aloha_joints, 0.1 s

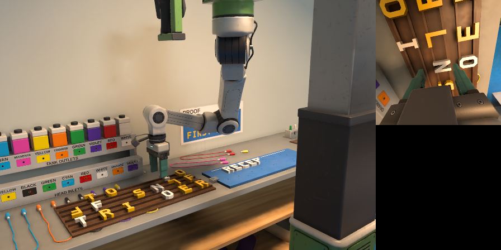R joints 44 36 -108 122 -145 107 -12, 526 208 937, 0 0 -100, -100 -2 0, 64. Torso joints 605. Base. Camera -553 778 1406, 81 -54 -23, -56 -83 -2
[0.766, 0.621, -1.878, 2.130, -2.528, 1.862, -0.215, 0.68, 0.605, 0.000, 0.000, 0.000]

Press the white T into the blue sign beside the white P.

[0.524, 0.508, -1.712, 2.050, -2.609, 1.921, -0.183, 0.68, 0.605, 0.000, 0.000, 0.000]
